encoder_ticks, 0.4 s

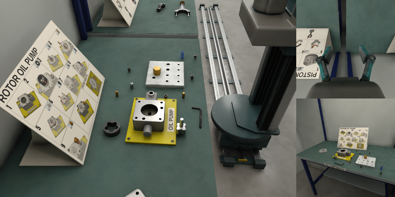R joints -6 108 145 145 0 -107 4, 761 79 1118, 0 0 -100, -4 100 0, 75. Torso joints 627. Base. Camera 504 1241 1477, 10 -74 -67, -99 -10 -3
1975,3273,145,145,2047,825,2094,75,627,0,0,2048

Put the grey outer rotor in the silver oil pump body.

1871,3250,147,147,2049,846,2186,72,627,0,0,2048
